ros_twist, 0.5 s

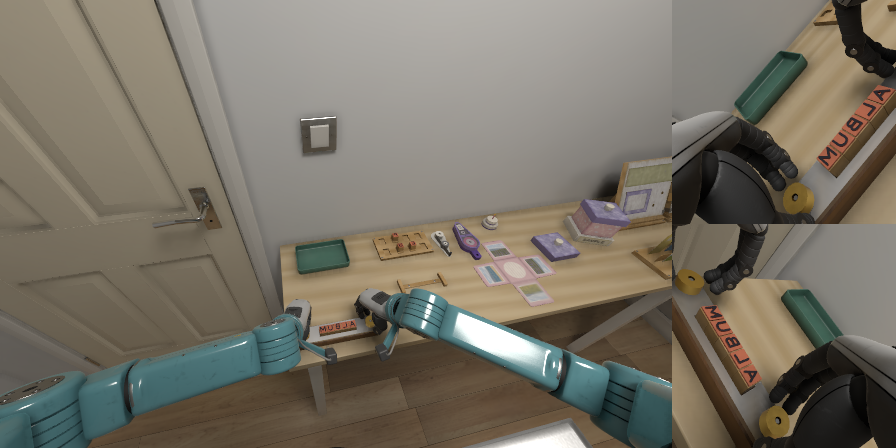R 387 -156 46, 0 -1 -100, 94 35 -1, 32, tips 15 23 124, 24 71 125, 6 71 125. L 392 8 47, 0 -1 -100, -98 19 0, 33, tips 15 -23 124, 23 -72 125, 6 -70 125. Base. Head -11 44. Camera 113 -16 669, 70 -14 -70, -20 -98 0

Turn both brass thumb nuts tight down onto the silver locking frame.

right_twist: {linear: {x: 0.000, y: -0.004, z: -0.003}, angular: {x: 0.00, y: 0.00, z: 1.60}}
right_gripper: {position: 0.016}
right_thumb: {thumb_x: 0.000, thumb_y: 0.014, thumb_z: 0.000}
right_index: {index_x: 0.000, index_y: -0.013, index_z: 0.001}
right_middle: {middle_x: 0.001, middle_y: -0.012, middle_z: 0.000}
left_twist: {linear: {x: 0.001, y: -0.001, z: -0.003}, angular: {x: 0.00, y: 0.00, z: 1.55}}
left_gripper: {position: 0.015}
left_thumb: {thumb_x: 0.001, thumb_y: -0.018, thumb_z: 0.000}
left_index: {index_x: 0.000, index_y: 0.019, index_z: 0.000}
left_middle: {middle_x: 0.001, middle_y: 0.015, middle_z: 0.000}
cmd_vel: {linear: {x: 0.000, y: 0.000}, angular: {z: 0.000}}
head: {pan: 0.00, tilt: 0.00}
